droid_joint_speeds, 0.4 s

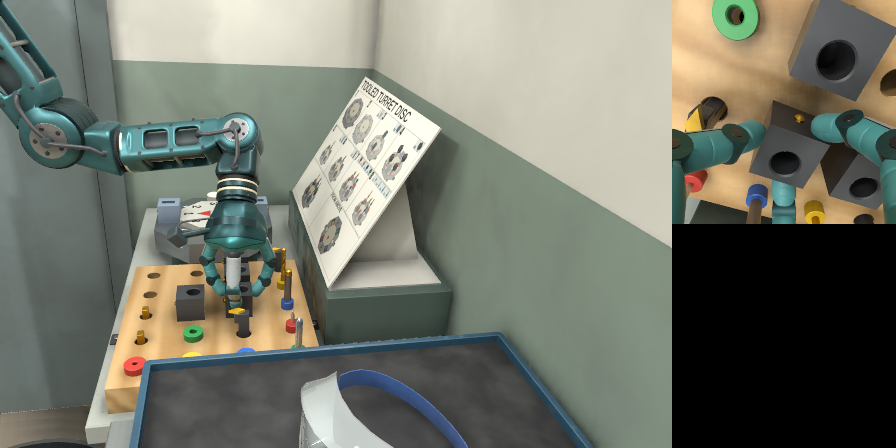R joints -3 23 76 -40 -96 -96, 512 -51 927, 0 0 -100, -6 100 0, 39, tips 0 -23 149, 27 15 152, -26 15 151. Torso joints 822. Base. Camera 636 -767 1387, 3 91 -42, 100 0 6

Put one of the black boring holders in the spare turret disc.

[0.00, 0.01, 0.06, 0.00, -0.05, -0.04, 0.84, 0.000, -0.003, 0.004, 0.000, 0.001, 0.002, 0.000, 0.000, 0.000, 0.000, 0.000, 0.000, 0.000]
